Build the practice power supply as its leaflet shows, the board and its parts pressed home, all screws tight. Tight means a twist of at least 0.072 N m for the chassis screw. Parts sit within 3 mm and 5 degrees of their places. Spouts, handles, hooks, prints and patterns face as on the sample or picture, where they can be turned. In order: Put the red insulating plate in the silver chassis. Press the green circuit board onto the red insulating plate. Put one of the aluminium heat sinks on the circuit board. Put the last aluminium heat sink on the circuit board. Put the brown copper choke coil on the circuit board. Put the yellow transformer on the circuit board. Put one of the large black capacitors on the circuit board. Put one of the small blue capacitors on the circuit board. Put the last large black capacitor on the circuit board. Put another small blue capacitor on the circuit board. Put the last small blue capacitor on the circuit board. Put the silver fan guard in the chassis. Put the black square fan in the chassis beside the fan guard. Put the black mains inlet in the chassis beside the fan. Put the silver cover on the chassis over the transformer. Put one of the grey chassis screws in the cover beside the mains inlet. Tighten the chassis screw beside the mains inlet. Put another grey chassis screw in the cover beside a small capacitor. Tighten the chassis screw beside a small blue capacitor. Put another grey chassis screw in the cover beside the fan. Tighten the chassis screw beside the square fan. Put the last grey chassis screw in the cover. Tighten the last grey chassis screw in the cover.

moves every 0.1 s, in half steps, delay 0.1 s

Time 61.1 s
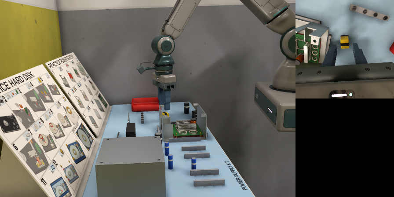C514 R512574520500600500463500593038e567446531

R500500500
R500502500
R500512500
R500526500
R500532500
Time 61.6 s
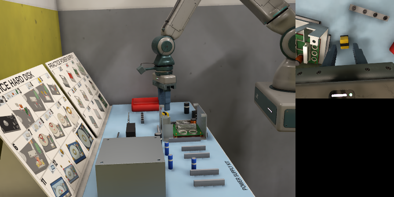C514 R513574520500600500463499593038e566447531

R500530500
R502518501
hold
R500500500500498500500
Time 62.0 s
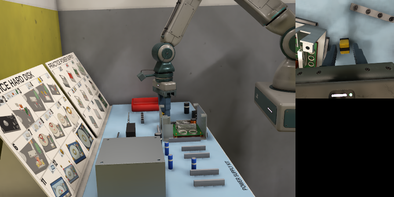C514 R513580520500600500463500593038e563450531

R501500498500498500463
hold
hold
hold
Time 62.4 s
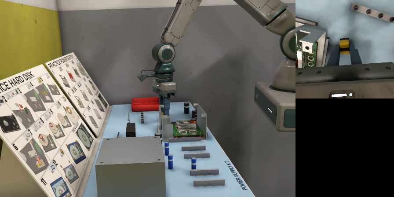C514 R513580520500600500462500593022e563450531

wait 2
R500482500500502500500
R502462494500504500500
R512448471500512500500
R523448447500520500500
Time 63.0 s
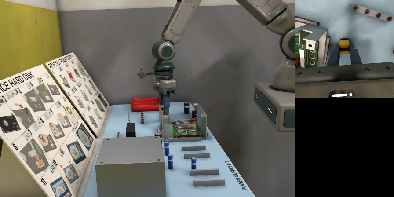C514 R513577520500600500464499593022e565448531

R533452420500526500500
R540458405500528500500
R542468399498530499500
R538482403498530499500
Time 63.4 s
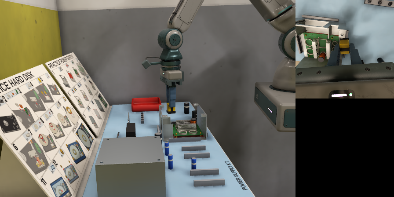C514 R519567505499600501480499598022e572439520

R527516435500524500500
R514546468500514500500e471522478
R504554491
R500538497
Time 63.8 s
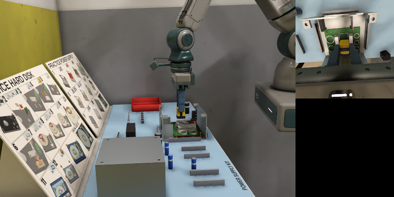C514 R524569490500600501497499600022e572439510

R500518500
hold
hold
hold
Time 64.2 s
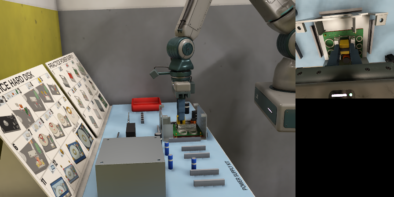C514 R524575490500600500497500600022e568442510

R500502500
R500506500
R499510502
R500510500
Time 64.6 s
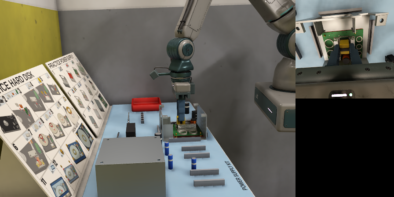C514 R524575490500600500497500600022e568442510

R500514500
R500516500
R502520501
R502522501
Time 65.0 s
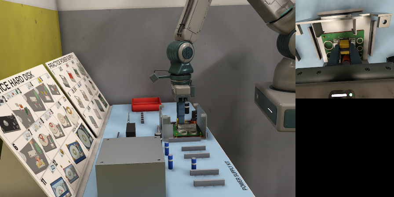C514 R524577490500600500497500600022e566443509

R502524501
R502522501
R502512501
R502504501
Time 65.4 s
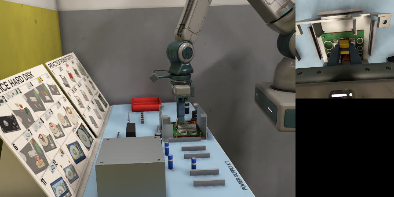C514 R524577490500600500497500600022e566444509

R502502501
R502500501
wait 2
R502502501500500500510
R502502501500500500506
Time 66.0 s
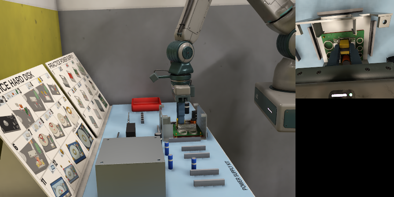C514 R524577490500600500497500600022e566443509

hold
hold
R500488500
R500470500
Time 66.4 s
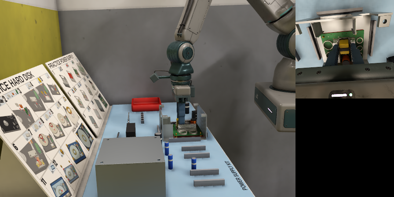C514 R524578490500600500497500600028e566443509

R493452490
R480438470
R462442441500500500503
R446458416
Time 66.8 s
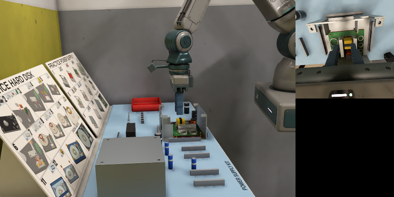C514 R522567486499600500497500600029e571439510

R436478402
R433490396
R443508409500500500504
R458532433
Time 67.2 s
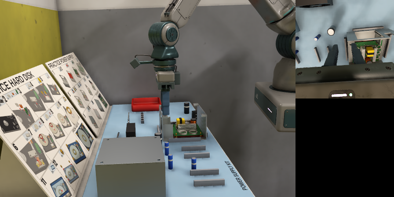C514 R508563466500600500497500600035e566444501

R473546462
R488544486
R497530498
hold
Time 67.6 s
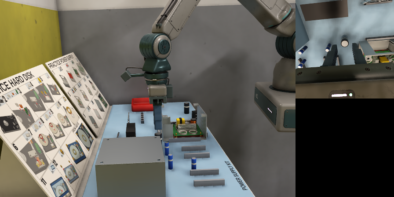C514 R504571459500600501497499600035e559452494

hold
R502500501
hold
R500510500
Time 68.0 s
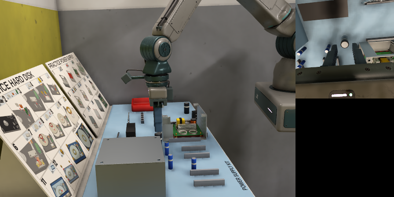C514 R504572459500600500497500600035e558453494

R500526500
R500536500
R500536500
R500526500
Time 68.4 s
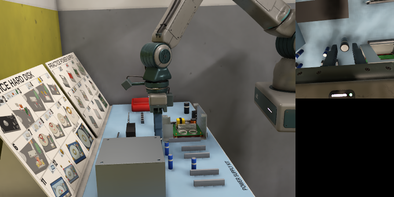C514 R504577459500600500497500600035e556455493

hold
hold
hold
R500500500500500500465
hold
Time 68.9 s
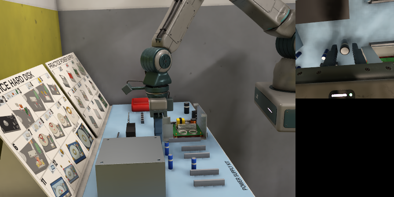C514 R504580459500600500497500600035e555457493

hold
hold
hold
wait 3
R500480500e504490511
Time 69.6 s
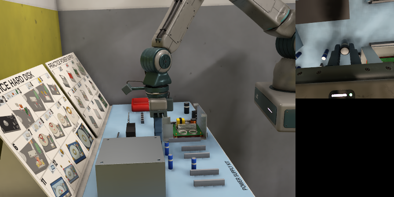C514 R504580459500600500497500600020e555457492

R502458501
R500430503
R506412505
R523404523
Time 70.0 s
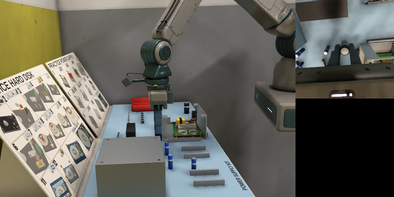C514 R504572459499600500497500600020e558453495

R548414546
R569440568
R579472575
R572520570
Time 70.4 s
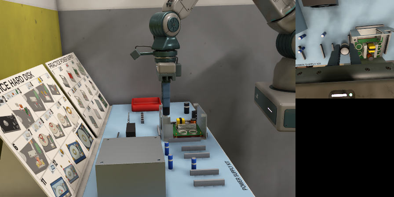C514 R512555467499600500497500600020e571439502

R558560556
R533582533
R510580513
R502562501
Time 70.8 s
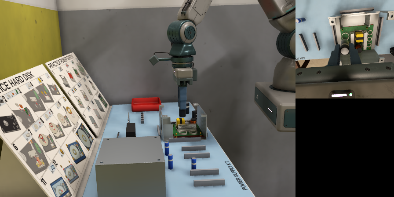C514 R525564479500600500497500600020e574437505

R498542499
R500520500
hold
hold
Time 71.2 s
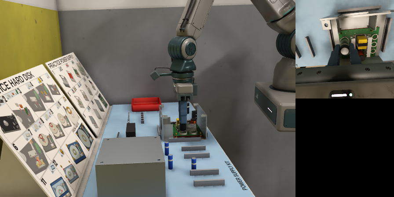C514 R525574479500600500497500600020e568442503

hold
R500502500
R500506500
R500508500
R500510500
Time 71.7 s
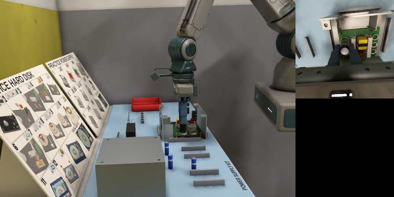C514 R525575479500600500497500600020e567442503

R500514500
R500518500
R500520500
R500522500
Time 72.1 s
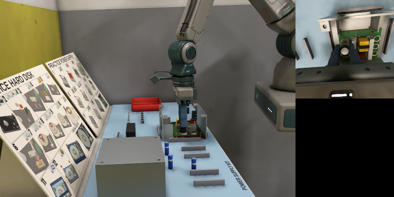C514 R525577479500600500497500600020e566444502

R500524500
R500522500
R500512500
R500502500
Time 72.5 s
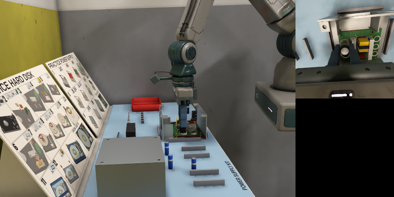C514 R525577479500600500497500600020e565444502

R500500500
hold
hold
R500500500500500500510
R500500500500500500507
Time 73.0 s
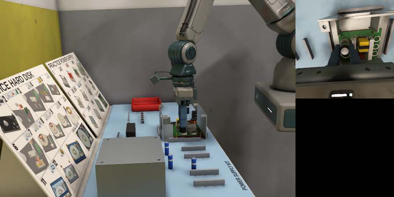C514 R525577479500600500497500600020e566444502

hold
hold
R500490500
R500470500
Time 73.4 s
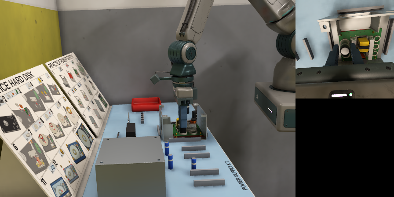C514 R525577479500600500497500600027e566444502

R498446496
R495428486
R481438458e523484503
R465470421e487512478
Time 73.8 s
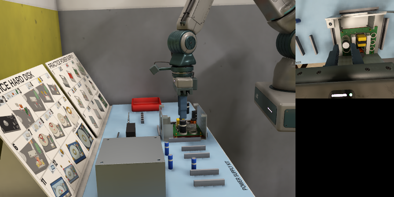C514 R524567478499600500497500600027e572439504

R453502397e461536453
R450518387
R454526398
R461534415
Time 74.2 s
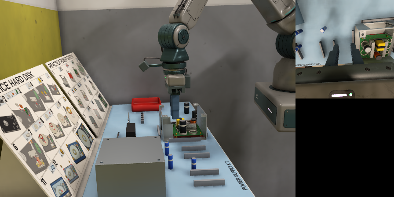C514 R515565459500600500497500600027e566444496

R472538441
R486538469
R496528492
hold
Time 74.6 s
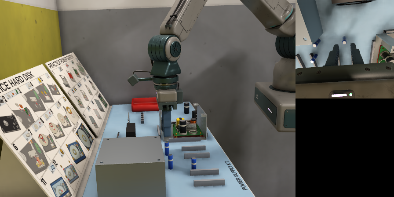C514 R509572445500600501497499600027e559454487

hold
hold
hold
R500514500
